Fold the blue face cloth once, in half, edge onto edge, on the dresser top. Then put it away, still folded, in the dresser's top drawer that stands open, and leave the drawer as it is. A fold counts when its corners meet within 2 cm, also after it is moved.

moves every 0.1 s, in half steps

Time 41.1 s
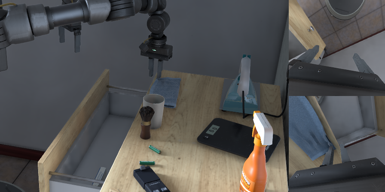C527 R519695670500600500409500541022e483612622 L434682701500600500440500580110e390579732

R507446495500496500500e492458503
R520436487500490500526e489458505
R542450476500482500500e490476517
R559470466500476500514e490494525
R557484468500478500500e490502531
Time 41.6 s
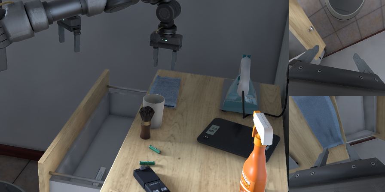C527 R529683664500600500404500528056e481605625 L434682701500600500440500580110e390579732

R542490478500484500500
R522494489500490498500
hold
R500498500500500500500
hold
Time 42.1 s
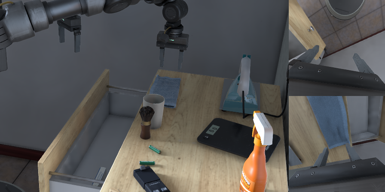C527 R533682662500600500403500522056e480606628 L434682701500600500440500580110e390579732

hold
R498514500
R496528501500498500500
R494544501500496500500
R493552503500494500500
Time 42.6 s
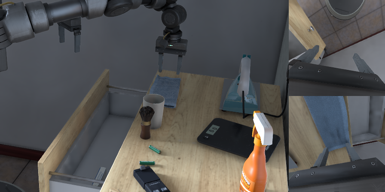C527 R532689662500600500402500521056e481608627 L434682701500600500440500580110e390579732

R493546503
R495536503500498500500
R498524502
R498520502
R500512500
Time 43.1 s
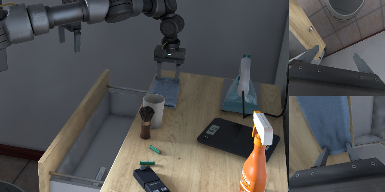C527 R531697663500600500402500519056e482613626 L434682701500600500440500580110e390579732

hold
hold
R500504500500500500495
hold
hold
hold
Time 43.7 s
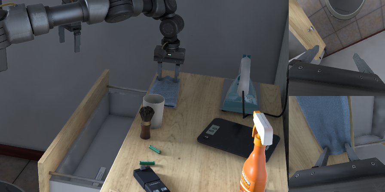C527 R531697663500600500402500519051e482613626 L434682701500600500440500580110e390579732

R500504500500500500490
hold
hold
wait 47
R498502500500500502490
hold
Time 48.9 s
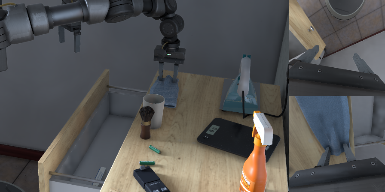C527 R531697663500600501402500519041e482613626 L434682701500600500440500580110e390579732

hold
hold
R500502500498498500497
hold
R500504500500500500500
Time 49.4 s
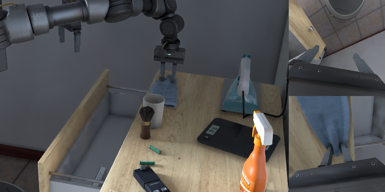C527 R531697663500600500402500519029e482614627 L434682701500600500440500580110e390579732

hold
R500502498500500500490
hold
R500502500500500500497
hold
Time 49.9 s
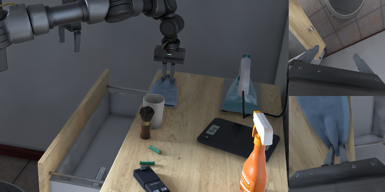C527 R531697663500600500402500519016e482613626 L434682701500600500440500580110e390579732

hold
hold
R498504500500500500492
R498502500500500500492
R500502500500500502496
hold
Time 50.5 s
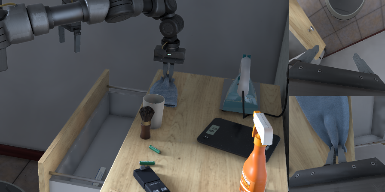C527 R531697663500600500402500519009e482613626 L434682701500600500440500580110e390579732

hold
hold
hold
hold
R499484496
R497464490
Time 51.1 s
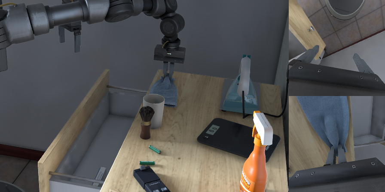C527 R531696663499600500402499519009e482613626 L434682701500600500440500580110e390579732

R493440481500500498500
R482428471502500498500
R468422457508500499500
R455426447512500498500e509440366
R448430440515502496500e500446357
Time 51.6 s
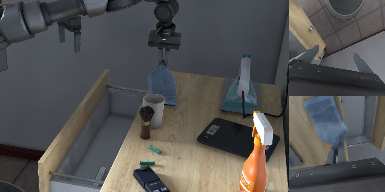C527 R524677653502600507402501519009e484599605 L434682701500600500440500580110e390579732

R444432437514502498500e486448361
R444434437514500498500e478458372
R442436439514500498500e475474379
R432450440514502498500e473496377
R423466443516502498500e471510381
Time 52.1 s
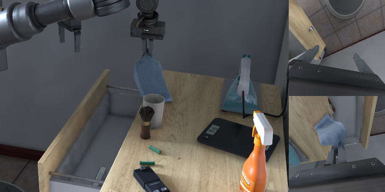C527 R508661637505598520402501521009e479591570 L434682701500600500440500580110e390579732

R414492449514502500500e471524391
R407510456514500500500e472536401
R406520462512500500500
R414520465512500498500
R433516472508502499500
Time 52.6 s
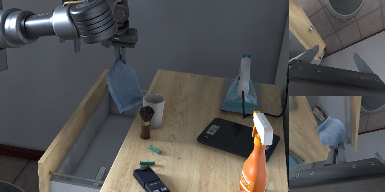C527 R486664626508594532402501521009e472600545 L434682701500600500440500580110e390579732

R452512481506500501500
R475506492
hold
hold
hold
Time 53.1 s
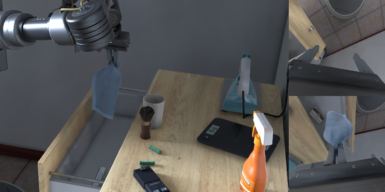C527 R482665624507594534402500521009e470603540 L434682701500600500440500580110e390579732

hold
hold
hold
hold
hold
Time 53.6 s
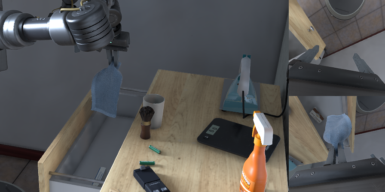C527 R482665624507594533402500521009e470603540 L434682701500600500440500580110e390579732

hold
hold
R498518498
R499542494
R498570488
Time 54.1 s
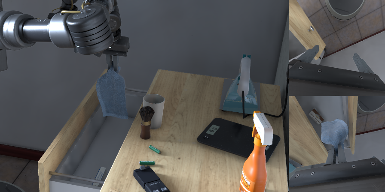C527 R482671623507594533402500521009e470605540 L434682701500600500440500580110e390579732

R496588485
R496600483e500544488
R496606485e501536494
R500598502e511534508
R503588521e524536530
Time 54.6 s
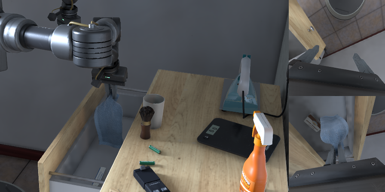C527 R481697621507594533402500521009e472615538 L434682701500600500440500580110e390579732

R508578540
R512568554
R514562561496500499500
R512558560492500501500
R512554558490500503500
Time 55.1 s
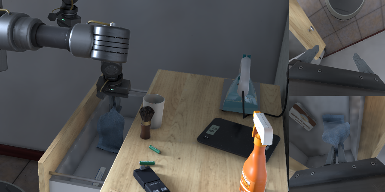C527 R484714635506595529402500521009e482620557 L434682701500600500440500580110e390579732

R512554556486502502500
R514552557486500502500e530510613
R512552556485500504500
R512552556485500504500
R512552556484500502500
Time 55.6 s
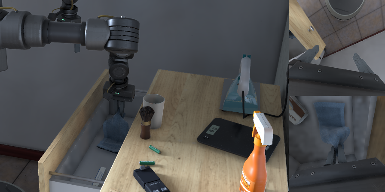C527 R487728650503599516402499521009e489625585 L434682701500600500440500580110e390579732

R512552556484500502500
R512552556485500504500
R512552556485500504500
R513550552486500502500
R510544542488500500500
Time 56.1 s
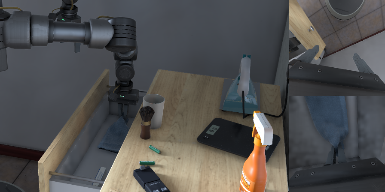C527 R490742664500600502402499521009e487634612 L434682701500600500440500580110e390579732

R507536533
R505528525498500500500
R504524517e490512529
R503522510e493514521
R501520504e495512509
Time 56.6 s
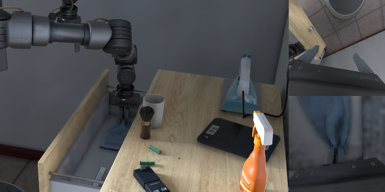C527 R491749669500600500402500521009e484640622 L434682701500600500440500580110e390579732

R500514500e498508502
Re500504502
hold
hold
R500504500498502500514
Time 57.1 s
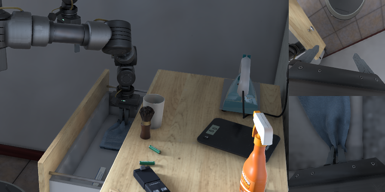C527 R492750669500600500402500521009e483640622 L434682701500600500440500580110e390579732

hold
R500504500500500500500
hold
hold
hold
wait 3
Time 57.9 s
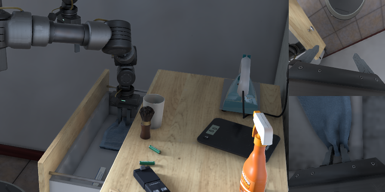C527 R492750669500600500402500522022e483640623 L434682701500600500440500580110e390579732

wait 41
R500504498500500500516
hold
hold
hold
R500504500500500500516
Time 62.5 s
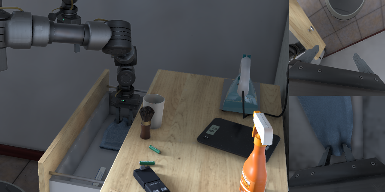C527 R492750669500600500402500522045e483640623 L434682701500600500440500580110e390579732

hold
hold
hold
R498502500500500500510
hold
R500500498
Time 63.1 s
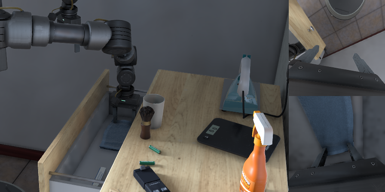C527 R492750669500600500402500522063e483640623 L434682701500600500440500580110e390579732

R498484498
R498464498
R499442496
R498430488
R494420473
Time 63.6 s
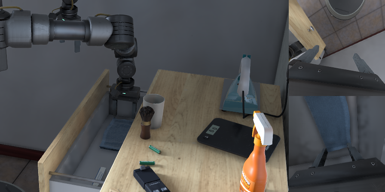C527 R491739668500600500402500522064e485633619 L434682701500600500440500580110e390579732

R490410456e514430443 Le500500498
R488406446e511428437
R486402441e508428428
R486402441e502432428
R486402441e496432431
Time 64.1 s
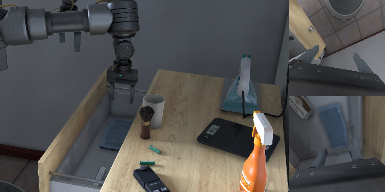C527 R489715655501600501402500522064e488615601 L434682701500600500440500580110e390579732

R486404441
R486400441
R486404441
R488412446
R490430458
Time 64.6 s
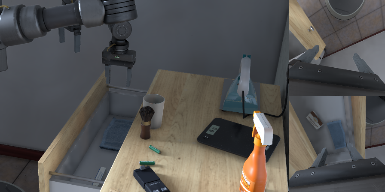C527 R485690640501600501402500522064e485600582 L434682701500600500440500580110e390579732

R492452473
R496476485
hold
hold
hold
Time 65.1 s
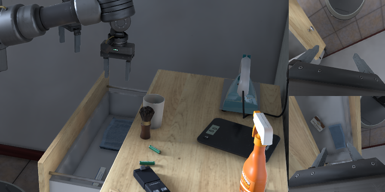C527 R484684636500600500402500522064e483597578 L434682701500600500440500580110e390579732

hold
R500498500
hold
hold
hold
hold
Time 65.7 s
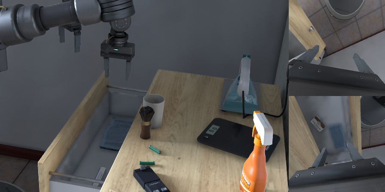C527 R484684636500600500402500522064e483597578 L434682701500600500440500580110e390579732

hold
hold
hold
hold
hold
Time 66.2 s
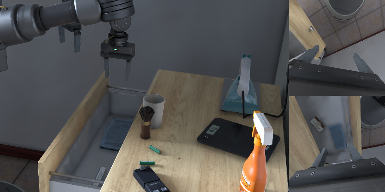C527 R484684636500600500402500522064e483597578 L434682701500600500440500580110e390579732

done
